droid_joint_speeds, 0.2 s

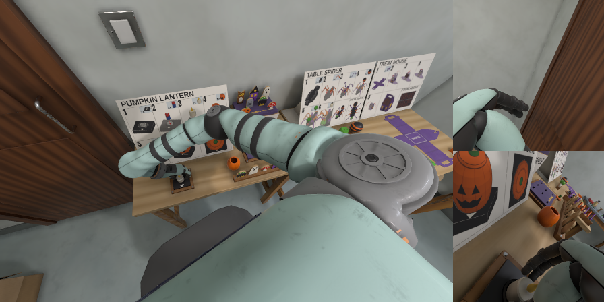R joints 75 8 -91 69 126 -131 -124, 388 -23 40, 3 1 -100, -31 -95 -2, 36, tips 13 15 104, 17 63 105, 4 64 105. L joints 47 142 7 139 -119 95 -46, 333 322 615, 92 -8 -39, -9 -100 0, 81, tips 13 10 103, 18 -89 104, 3 -89 105. Torso joints 314. Base. Head -32 54. Camera 83 -36 630, 44 -31 -84, -53 -85 3

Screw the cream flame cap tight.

[-0.16, 0.14, -0.04, 0.81, -1.02, -0.29, -1.03, 0.55, 0.000, 0.000, 0.000, 0.000, 0.000, 0.000, 0.000, 0.000, 0.000, 0.00, 0.00, 0.00, 0.00, 0.00, 0.00, 0.00, 0.00, 0.000, 0.000, 0.000, 0.000, 0.000, 0.000, 0.000, 0.000, 0.000, 0.000, 0.000, 0.000, 0.00, 0.00, 0.00]
